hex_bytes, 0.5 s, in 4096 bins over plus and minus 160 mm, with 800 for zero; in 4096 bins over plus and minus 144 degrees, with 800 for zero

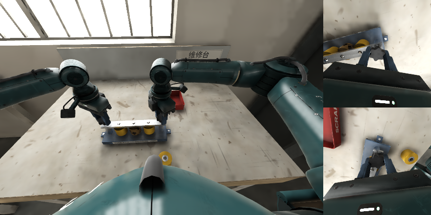R -3 354 294, -1 100 -2, 55 -1 -84, 37. L -242 351 281, 0 100 0, -92 0 40, 37. Base. Head -3 45. Camera 463, 0 70 71, 100 0 0

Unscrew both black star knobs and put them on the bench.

7FE8017EA7FE7FF483C0C7FB8047EA7FE801485FFF800800800800800
